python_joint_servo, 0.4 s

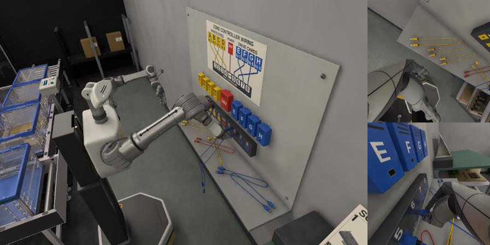R joints 114 29 -121 83 -101 81 5, 715 -131 940, 66 -4 -75, -8 -100 -2, 3, tips 16 37 134, 17 62 135, 7 49 67, -11 47 60. L joints 10 86 -5 92 -61 89 -109, 463 408 990, -23 -89 -38, -37 -28 89, 104, tips 9 10 133, 25 -112 135, 6 -113 135, -11 -113 131. Torso joints 633. Base. Camera 160 -1030 1856, 24 76 -60, 93 -37 -10
right.servo_j([1.992, 0.499, -2.106, 1.456, -1.766, 1.422, 0.090])
right.gripper.move(0.003)
right.move_thumb(0.016, 0.037, 0.134)
right.move_index(0.017, 0.062, 0.135)
right.move_middle(0.007, 0.049, 0.067)
right.move_ring(-0.011, 0.047, 0.060)
left.servo_j([0.178, 1.505, -0.089, 1.610, -1.059, 1.549, -1.899])
left.gripper.move(0.104)
left.move_thumb(0.009, 0.010, 0.133)
left.move_index(0.025, -0.112, 0.135)
left.move_middle(0.006, -0.113, 0.135)
left.move_ring(-0.011, -0.113, 0.131)
torso.move(0.633)
base.move(0.000, 0.000, 0.000)

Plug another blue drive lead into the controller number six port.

right.servo_j([1.984, 0.499, -2.103, 1.432, -1.763, 1.415, 0.071])
right.gripper.move(0.000)
right.move_thumb(0.017, 0.059, 0.126)
right.move_index(0.021, 0.040, 0.126)
left.move_middle(0.007, -0.113, 0.135)
